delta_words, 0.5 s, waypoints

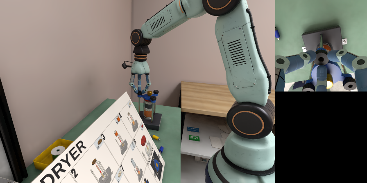R 17 270 752, 0 100 -1, 83 0 55, 22, tips 0 -18 146, 16 11 147, -16 11 147. Base. Camera 448, 1 35 94, 100 -3 0

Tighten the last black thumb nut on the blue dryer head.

R down 3 away 1 tipaway 1 cw 62 close 15t500501500i499497499m501496499 B500500500
